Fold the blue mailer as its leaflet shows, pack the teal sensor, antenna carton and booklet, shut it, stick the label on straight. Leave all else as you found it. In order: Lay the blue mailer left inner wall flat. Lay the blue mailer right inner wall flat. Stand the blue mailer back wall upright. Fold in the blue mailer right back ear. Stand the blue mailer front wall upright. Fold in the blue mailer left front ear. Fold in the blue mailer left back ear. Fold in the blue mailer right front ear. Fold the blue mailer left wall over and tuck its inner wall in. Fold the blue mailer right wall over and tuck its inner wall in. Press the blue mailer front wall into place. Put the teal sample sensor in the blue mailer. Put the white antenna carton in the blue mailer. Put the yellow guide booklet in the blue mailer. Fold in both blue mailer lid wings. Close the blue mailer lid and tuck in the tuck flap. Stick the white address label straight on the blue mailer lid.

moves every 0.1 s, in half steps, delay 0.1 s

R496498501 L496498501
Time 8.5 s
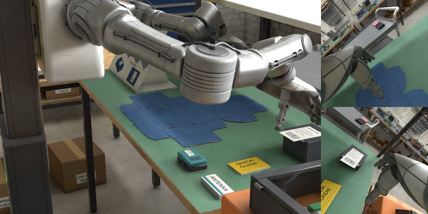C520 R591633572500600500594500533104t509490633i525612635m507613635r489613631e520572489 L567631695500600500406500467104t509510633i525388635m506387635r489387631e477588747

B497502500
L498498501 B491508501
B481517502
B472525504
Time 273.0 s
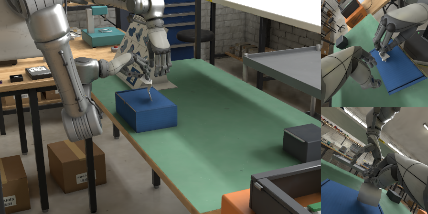C520 R485632688571564528563424514000t518546633i525555635m507558634r488550630e442635584 L494631705489597524460474588050t513482634i525416636m507416635r488415632e418565761

Rt494526488i495486493r500498499
R499494498t493516493i494495498m499495498r500499499
R501486497502500499500t493514494i495493497e518496504
R501480497501500497500t493514494i495487494e527492505
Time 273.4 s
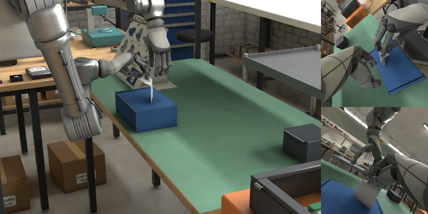C520 R484631688571564528563424514000t518549632i526557636m507557633r488550629e443635584 L494631705489597524460474588050t513482634i525416636m507416635r488415632e418565761

R501478497500500496500t493514494i496484493m500498499e530492506 L499498498
R499476498502500495500t493514494e524494506
R497472497502500495500t493515494e517496504
R496470495504500492500t493515494i495490496
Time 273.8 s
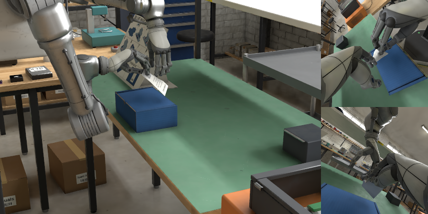C520 R485627688573562529561422513000t518548633i528554635m506557633r488550629e447633585 L494631705489597524460474588050t513482634i525416636m507416635r488415632e418565761

R493470494504500492500t493515493m500497498
R494476496504500492500t493515493
R497484497t493514494i495486494m500497499
Rt493514494i495485493
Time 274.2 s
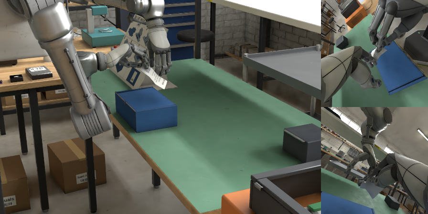C520 R484621688576557530557419512000t518549632i526557636m507557633r488550629e448633586 L494631705489597524460474588050t513482634i525416636m507416635r488415632e418565761

R499498496t493514494
Rt493515494i496484493m500498499
Rt493515493i497483492
Rt493515493
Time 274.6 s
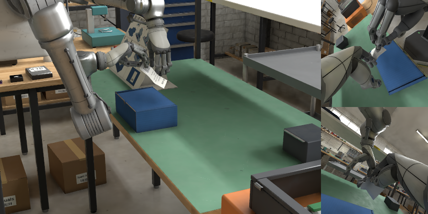C520 R484621687576557530557418512000t518548633i526556635m507556633r488550629e448633586 L494631705489597524460474588050t513482634i525416636m507416635r488415632e418565761

Rt493516493i495489495
Rt493516493i494493497m499496498 L500498500
Rt493516493i494492496 L507494514
Rt493516493i494487494 L514490531
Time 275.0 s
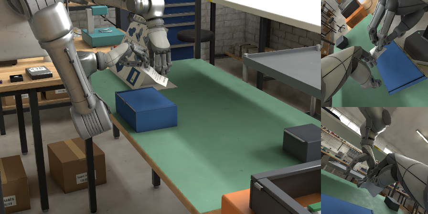C520 R484621687576557530557418512000t518549632i527555635m506557633r488550629e448633585 L494631706489597523460474588050t513482634i525416636m507416635r488415632e418565762

Rt493516493i494485493 L508486544
Rt493517492i495483492 L492486548e480476514
Rt492518491i497478489 L475486554
Rt492520491i500475488m500499500 L467486555
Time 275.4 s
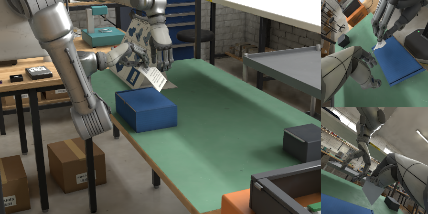C520 R484621687576557530557418512000t518548633i520558636m506554632r488550629e448633586 L495629714489597523460474588050t513482634i525416636m507416635r488415632e415562763

Rt492521490i498477488 L474490540
Rt492521490i496480490 L487494518
Rt492522490m500498499 L497498503
Rt492523490r500499500 L499498498
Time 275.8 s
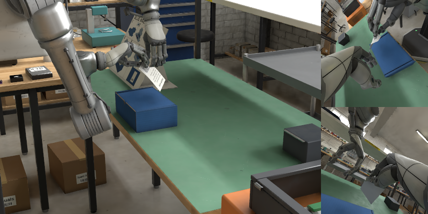C520 R484621688576557530557418512000t518548633i525556635m506555633r488550629e448633585 L490627722490597523460475588050t513482634i525416636m507416635r488415632e409558766

Rt492523489i495480490
Rt492524488i495479489m500497498
R497498499500498500500t492524488r500499500
R497502497499490496500t492524488i494480490
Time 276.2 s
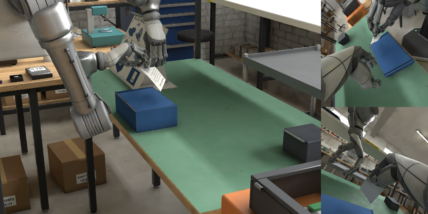C520 R484621687576557530557418512000t518548632i526555635m506556633r488549629e448633585 L490627722490597524460474588050t513482634i525416636m507416635r488415632e409558766

R495506493500478494500t492523489
R495508491499472492500t492523488r500501500
R495508491499472492500t492523488i494479489m500497499
R495508493501472491500t492523488
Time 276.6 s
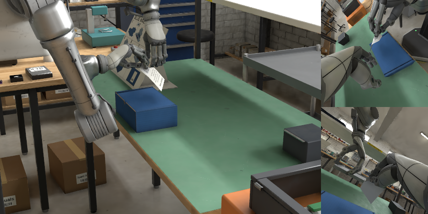C520 R483622687574555539552417519000t518548632i526556635m506556633r488549629e453633579 L490627722489597524460474588050t513482634i525416636m507416635r488415632e409558766

R493508494501472491500t492523489r500499500e554484456
R495506493500472494500t492523489i494480490
R495508493500472494500t492523489
R498506494500474494500t492523489r500501500
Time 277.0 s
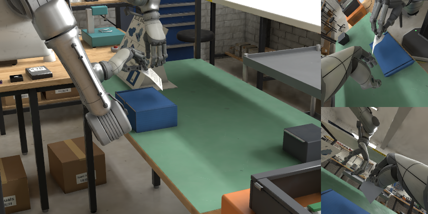C520 R482624687568551553542414529000t518548632i526555635m506556633r488549629e463630570 L490627722489597524460474588050t513482634i525416636m507416635r488415632e408558766

R496504495500480494500t492523489i494479489
Rt492523488i495478488
R499500498500496500500t492523489i494479489r500499500
Rt492523488
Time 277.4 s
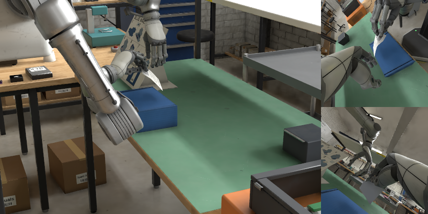C520 R481625687562549562534413534000t518548632i526555635m506556633r488550629e470627564 L490627722489597524460474588050t513482634i525416636m507416635r488415632e408558766

Rt492523489
R499498496t492523489i494480490r500501500
Rt492523489
Rt492523488
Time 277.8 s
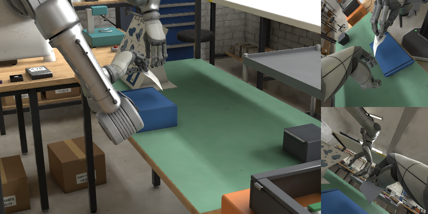C520 R481625687561549562535413535000t518548632i526556635m506556633r488549629e470627564 L490627722489597524460474588050t513482634i525416636m507416635r488415632e408558766

R499498496t492523488i495478488r500499500
Rt492523489i495477488
Rt492523489
Rt492523489r500501500
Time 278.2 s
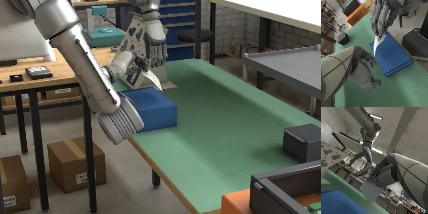C520 R481625687561549562535413535000t518548632i525556635m506555633r488549629e470627564 L490627722489597524460474588050t513482634i525416636m507416635r488415632e408558766

Rt492523488
R497500497494496496500t492523488m500498499
R497506497484490491500t492523488r500499500
R497512497477486489500t492523489
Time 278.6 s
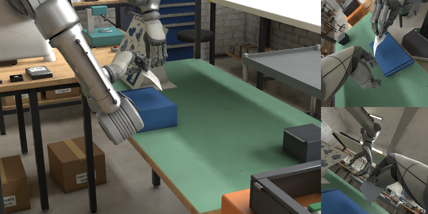C520 R481625687561549562533413536000t518548632i525556635m506556633r488550629e471627564 L490627722489597524460474588050t513482634i525416636m507416635r488415632e408558766

R497514497474484488500t492523489e541476489
R497514497474482486500t492523489r500501500
R497514497474482486500t492523488
R497512497479486491500t492523488
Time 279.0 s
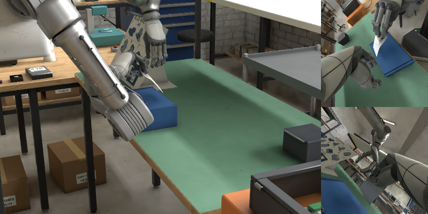C520 R481629687559555559521419554000t518548632i525556635m506556633r488549629e478622561 L490627722489597524460474588050t513482634i525416636m507416635r488415632e408558766

R497504497488492496500t492523488r500499500
Rt492523489
Rt492523489
Rt492523489r500501500
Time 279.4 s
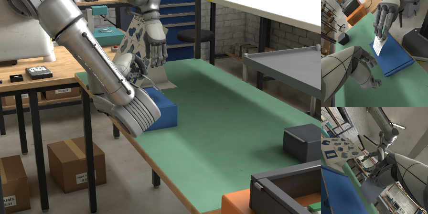C520 R480630686558558557514424563000t518548632i525556635m506556633r488549630e481620560 L490627722489597524460474588050t513482634i525416636m507416635r488415632e408558766

Rt492523488
Rt492523488
R499508498t492523488r500499500
R499526498t492523489
R499532498t492523489
R499526496t492523489r500501500
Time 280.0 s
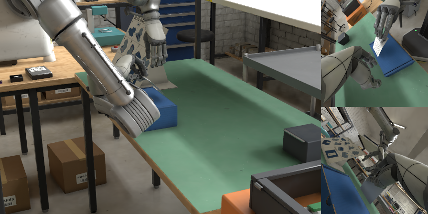C520 R480633687558558557514424563000t518548632i525556635m506556633r488549630e480620560 L490627722489597524460474588050t513482634i525416636m507416635r488415632e408558766

R497520497t492523488r500502501e501498502
R494518496t492524488r500501501
R490518495t492523488r500499500
R486522492t492523489r500499500
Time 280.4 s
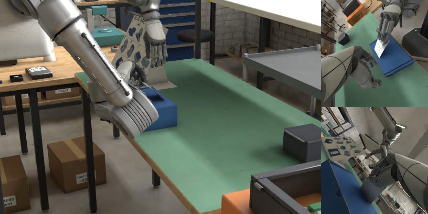C520 R480638686558558558514424563000t518548632i525556635m506556633r488550630e479621560 L490627722489597524460474588050t513482634i525416636m507416635r488415632e408558766

R484524491t492523489r500501500
R484526491t492523489
R485526493t492523488
R489522493t492524488r500499500
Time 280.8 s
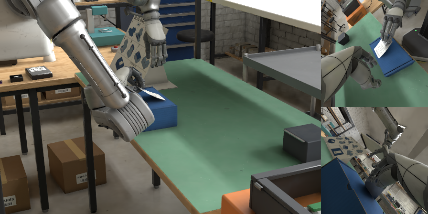C520 R477643685558558557514424563000t518548632i525556635m506556633r488550630e477623559 L490627722489597524460474588050t513482634i525416636m507416635r488415632e408558766

R492514496t492524488r500498499
R497506497t492523488r500499499
Rt492523489r500501500
Rt492523489r500501500
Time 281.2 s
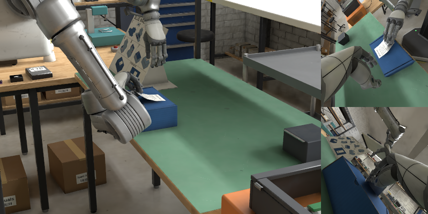C520 R476647685558558557514424563000t518548632i525556635m506556633r488550629e475624559 L490627722489597524460474588050t513482634i525416636m507416635r488415632e408558766

Rt492523489r500499500
Rt492523489
Rt492524488
Rt492524488r500501500
R500498500t492524489r500502501
Rt492523489
R499498498t492523489r500499500
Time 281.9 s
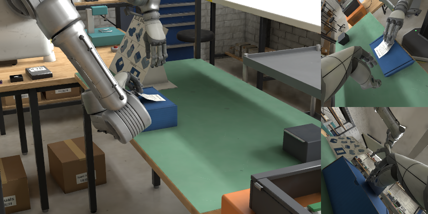C520 R476647685558558557514424563000t518548632i525556635m506556633r488550630e475624559 L490627722489597524460474588050t513482634i525416636m507416635r488415632e408558766

Rt492523488r500499500
Rt492523488 L498498490
Rt492523488r500502500 L503506452
Rt492523489r500502501 L509514409
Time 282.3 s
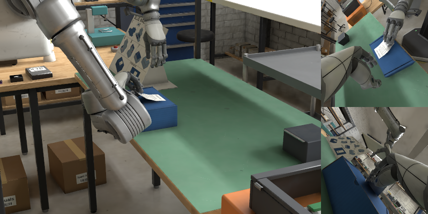C520 R476647685558558557514424563000t518548632i525556635m506556633r488550630e475624559 L490628719489597523460474588050t513482634i525416636m507416635r488415632e410559766

Rt492523489r500501500 L512522395
Rt492523489r500498499 L510528407500498500500
Rt492523489m500499500r500499499 L503534433
Rt492524489r500499499 L496538455
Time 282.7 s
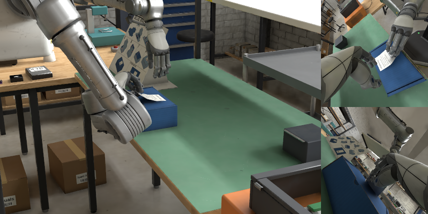C520 R476647685558558557514424563000t518548632i525556635m506556633r488550630e475624559 L493634701489596524460474588050t513482634i525416636m507416635r488415632e419567760

Rt492524488r500499500 L491546476
Rt492523488m500498499 L489556487
R499498498t492523488 L492556495
Rt492523488r500501500 L492550496
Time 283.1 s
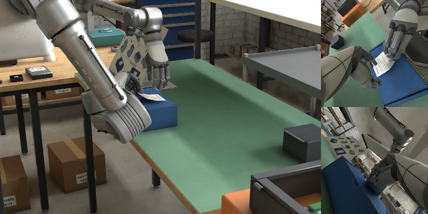C520 R476647685558558557514424563000t518549632i525556635m506556633r488549630e475624559 L491643698489597523460474588050t513482634i525416636m507416635r488415632e419573758

Rt492523488r500502501 L497536497
R499500498t492523489 L499528496
R499502498t492523489r501500500 L499518498
R499502498t492523489 L496514501
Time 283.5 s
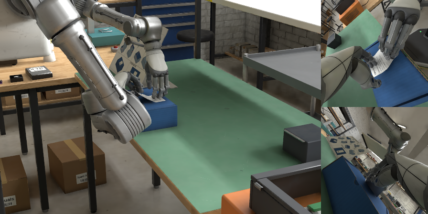C520 R476647685558558557514424563000t518548632i525556635m506556633r489551630e475624559 L491650697489597523460475588048t513482634i525419635m507417635r488415632e418578757

R499502498t492523488
Rt492523488r500499499 L497512503i501496501
Rt492523489
Rt492523489 Li501495501m499497501
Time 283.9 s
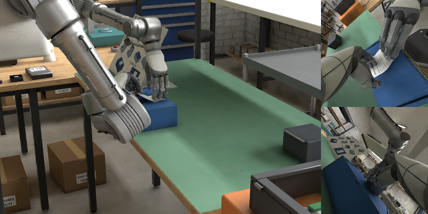C520 R476647685558558558514424563000t518549632i525556635m506556633r489549629e475624559 L491650697490597522460476588047t513482634i525419635m507418634r488415632e418578757

Rt492523489 Li501494501
Rt492523489 Lm499496502
Rt496517492i496482491 Li501493501
Rt498506498i499494498m500499500 Li500492501m500495502
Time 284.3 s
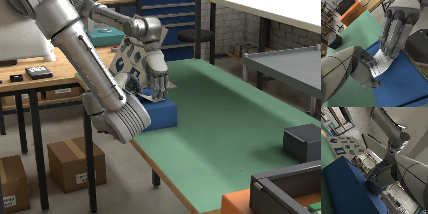C520 R476647685558558558514424563000t518549632i524556636m506556633r489549629e475624559 L491650697490597522460476588047t513482634i525419635m506418635r488415632e418578757

Rt500499500i501500500m500501500
Ri502500500r500501500 Li501491501m500495502
Rt500499500m500501500r500502500 Lm500495502
Rt500498500i500500499m500501500 Li501491501m500494502
Rt499496500i500502499m500503500r500504500 Li501490501
